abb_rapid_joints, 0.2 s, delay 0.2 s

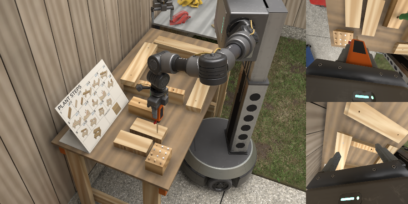R joints 119 43 -119 127 -71 12 68, 431 -288 312, 0 0 -100, -97 -23 0, 106. L joints 122 61 -133 110 -71 9 -73, 447 464 266, 0 0 -100, -47 -88 0, 42. Torso joints 805. Base. Camera 443 1493 1338, 2 -72 -70, -100 -2 0
T_ROB_R: MoveAbsJ [119.4,42.6,-118.5,127.2,-71.1,12.5,68.1], vmax, fine, tool0;
T_ROB_R: g_MoveTo 105.7;
T_ROB_L: MoveAbsJ [122.0,61.3,-132.9,110.3,-71.5,9.2,-73.5], vmax, fine, tool0;
T_ROB_L: g_MoveTo 41.7;
Set_torso [804.6];
Set_base [0.0,0.0,0.0];

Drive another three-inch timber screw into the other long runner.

T_ROB_R: MoveAbsJ [119.4,42.7,-118.6,127.1,-71.1,12.5,67.9], vmax, fine, tool0;
T_ROB_L: MoveAbsJ [123.1,68.6,-136.2,108.3,-72.4,6.3,-82.5], vmax, fine, tool0;
T_ROB_L: g_MoveTo 25.8;
